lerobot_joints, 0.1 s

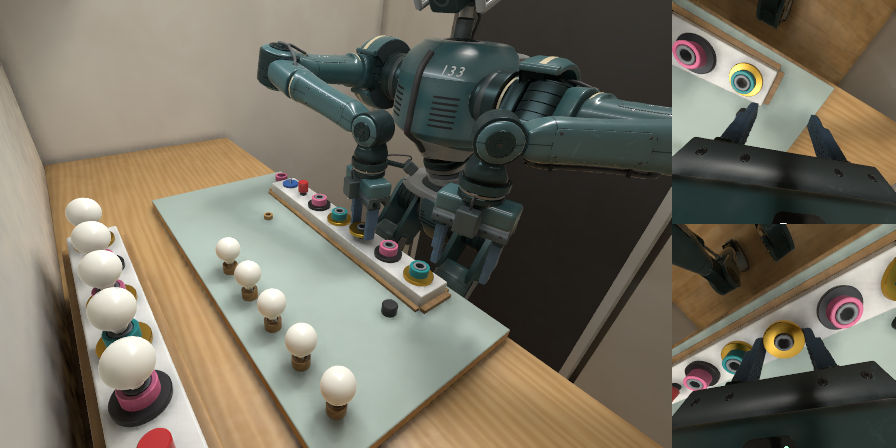R joints 95 3 -102 104 -88 77 -65, 331 65 898, 0 0 -100, 26 96 0, 53. L joints 117 76 -116 131 -86 86 -112, 331 298 948, 0 0 -100, -26 97 0, 70. Torso joints 370. Base. Camera 775 523 1287, -54 -66 -52, -80 60 5
{"right_j1.pos": 95.4, "right_j2.pos": 3.3, "right_j3.pos": -101.9, "right_j4.pos": 103.8, "right_j5.pos": -87.7, "right_j6.pos": 77.4, "right_j7.pos": -65.0, "right_grip.pos": 48, "left_j1.pos": 116.5, "left_j2.pos": 76.0, "left_j3.pos": -116.3, "left_j4.pos": 130.9, "left_j5.pos": -85.7, "left_j6.pos": 85.8, "left_j7.pos": -111.7, "left_grip.pos": 64, "t1.pos": 369.8, "forward.pos": 0.0, "left.pos": 0.0, "turn_left.pos": 0.0}

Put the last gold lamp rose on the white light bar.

{"right_j1.pos": 94.8, "right_j2.pos": 3.2, "right_j3.pos": -102.5, "right_j4.pos": 103.7, "right_j5.pos": -88.4, "right_j6.pos": 77.0, "right_j7.pos": -64.9, "right_grip.pos": 39, "left_j1.pos": 116.5, "left_j2.pos": 76.0, "left_j3.pos": -116.3, "left_j4.pos": 130.9, "left_j5.pos": -85.7, "left_j6.pos": 85.8, "left_j7.pos": -111.7, "left_grip.pos": 64, "t1.pos": 369.8, "forward.pos": -0.2, "left.pos": 0.0, "turn_left.pos": 0.0}
